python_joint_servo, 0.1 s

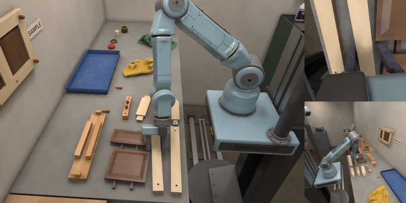R joints 6 48 38 132 2 -2 -77, 392 239 28, -4 47 -88, 100 8 0, 48. Torso joints 583. Base. Camera 408 843 745, 3 -77 -63, -100 -6 2
arm.servo_j([0.109, 0.843, 0.655, 2.310, 0.038, -0.029, -1.344])
arm.gripper.move(0.048)
torso.move(0.583)
base.move(0.000, 0.000, 0.000)

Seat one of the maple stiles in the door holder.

arm.servo_j([0.103, 0.861, 0.643, 2.303, 0.035, -0.042, -1.344])
